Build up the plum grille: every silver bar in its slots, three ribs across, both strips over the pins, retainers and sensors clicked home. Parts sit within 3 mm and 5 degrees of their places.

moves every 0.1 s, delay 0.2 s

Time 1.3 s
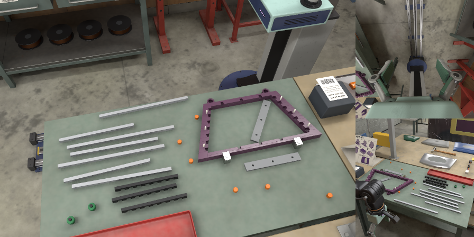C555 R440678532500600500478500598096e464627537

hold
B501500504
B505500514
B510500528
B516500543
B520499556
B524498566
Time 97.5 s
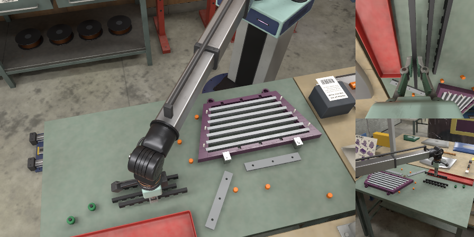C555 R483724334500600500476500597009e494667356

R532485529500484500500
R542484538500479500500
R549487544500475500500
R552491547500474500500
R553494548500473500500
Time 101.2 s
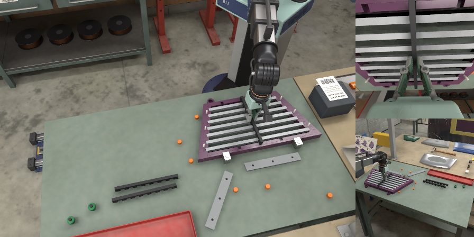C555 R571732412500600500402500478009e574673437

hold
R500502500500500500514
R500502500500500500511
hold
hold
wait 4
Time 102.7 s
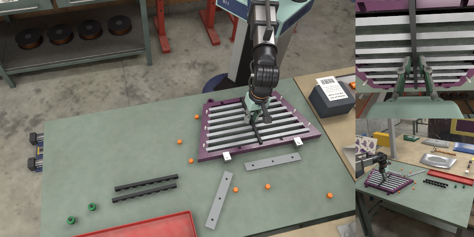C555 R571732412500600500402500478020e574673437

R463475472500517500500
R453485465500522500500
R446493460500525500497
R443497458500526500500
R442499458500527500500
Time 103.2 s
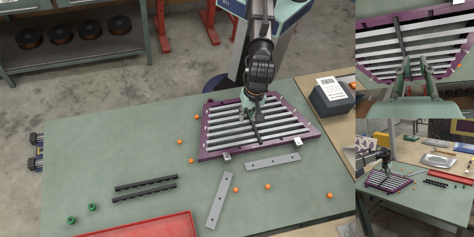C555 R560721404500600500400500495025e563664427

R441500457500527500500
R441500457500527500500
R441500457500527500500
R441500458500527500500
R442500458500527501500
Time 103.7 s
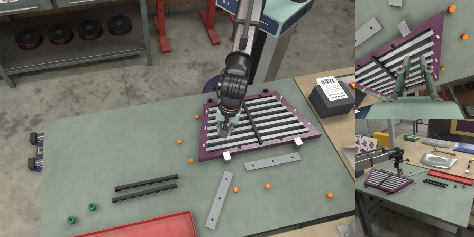C555 R538721388501600500405501530022e543664410

R441500458500527501500
R442500457500527501500
R441500457500527500500
R442500457500527500500
R441500457500527500500
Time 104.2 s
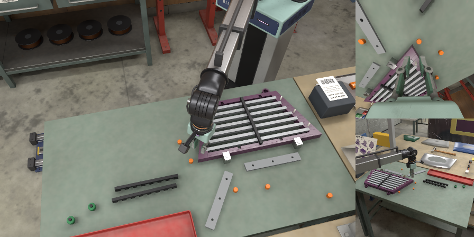C555 R518721374500600500419500559022e527664397

R442500457499527501500
R441501458499527501500
R442502458499526501500
R443507459500526500500
R447513461500524500500
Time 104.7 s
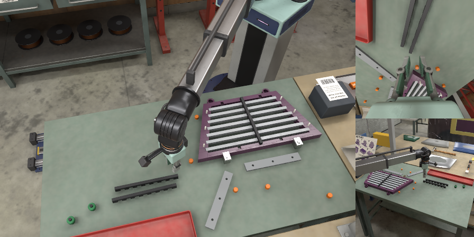C555 R496721357500600500445500584022e506664380

R457520468500520500500
R468524477500515500500
R481519487
hold
R496505497
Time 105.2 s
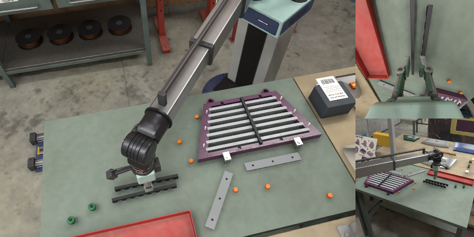C555 R477726344500600500472500596022e488668366

hold
hold
hold
R500505500
R500510500
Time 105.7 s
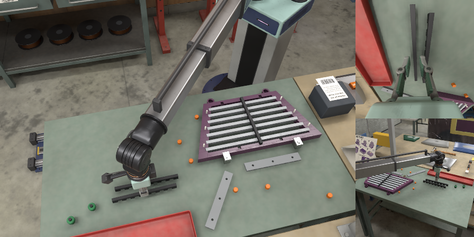C555 R475729342500600500476500597022e486671364

R500515500
R500518500
R500517500
R500515500
R500510500
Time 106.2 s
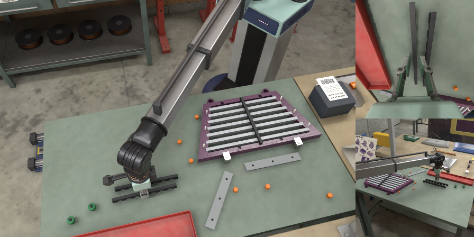C555 R475733342500600500476500597022e486674364

hold
hold
R500501500500500500478
hold
hold
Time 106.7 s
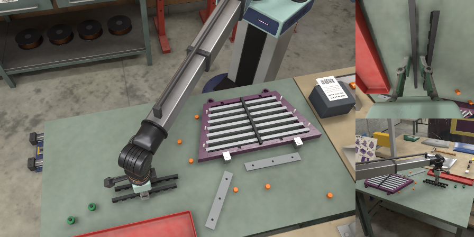C555 R475736342500600500476500597022e486678364

hold
hold
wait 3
R500487500
R500475500
R500464500
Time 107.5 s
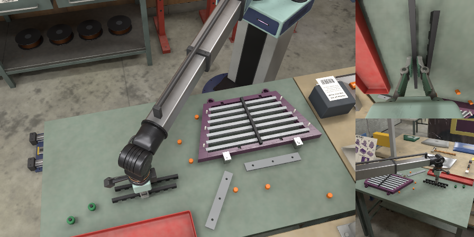C555 R475736342500600500476500597009e486678364

R501463500
R500472500
hold
R500493500
hold
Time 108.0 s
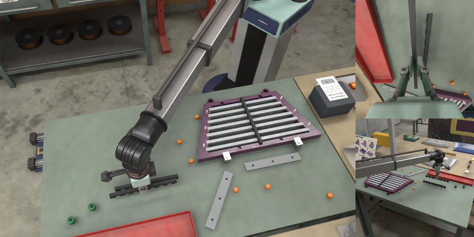C555 R475724342500600500476500597009e486667364

hold
hold
R508496506500496500500
R516492514500491500500
R528487524500484500500
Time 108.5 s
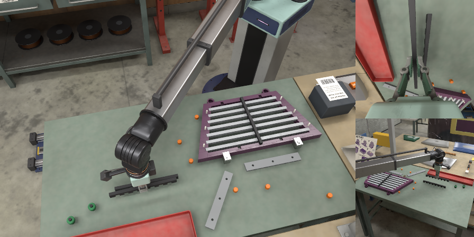C555 R475724342500600500476500597009e486666364

R537485532500479500500
R543486537500476500500
R546490539500474500500
R546493540500473500500
R546496540500473500500
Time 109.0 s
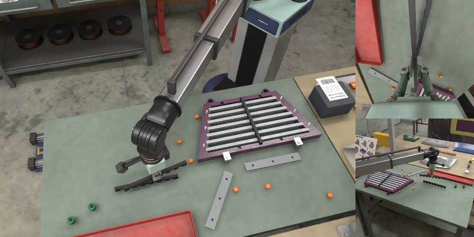C555 R488719353500600500451500587009e499662376

R546498540500473500500
R546499540500473500500
R546499540500473500500
R546500540500473500500
R547500540500474500500
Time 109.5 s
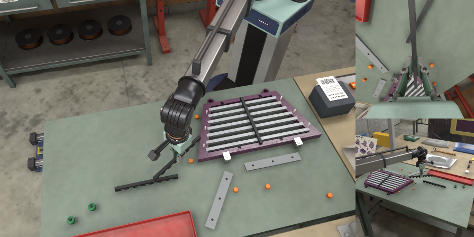C555 R506718368500600499424500565009e516661392

R546500540501474500500
R546500540501474500500
R547500540501473499500
R546500540500473499500
R547500540500473499500
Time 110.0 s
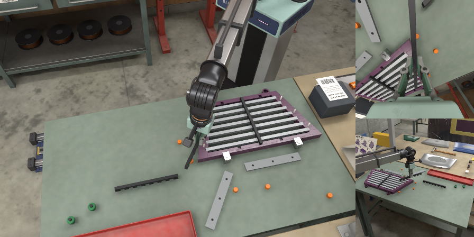C555 R523718383500600500406500535009e532661407

R547500540500473500500
R546501540500473500500
R545505539500474500500
R542511537500476500500
R536517531500479500500
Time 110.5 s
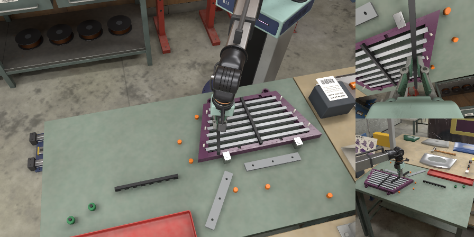C555 R539718397500600500400500503009e545661420

R528521524501484500500
R518517515501489499500
hold
hold
R501502501500500500500
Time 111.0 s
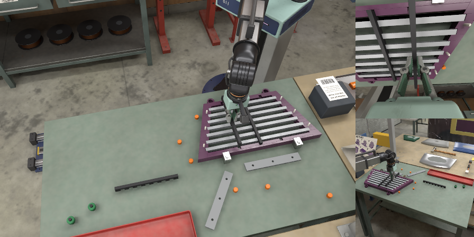C555 R551724407500600500402500479009e557666431

hold
hold
R500505501
R500510501
R500515500
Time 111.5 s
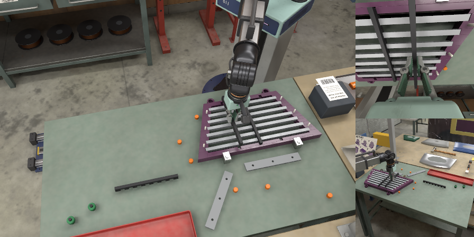C555 R552725408500600500402500478009e557667432

R500517500
R500517500
R500516500
hold
hold
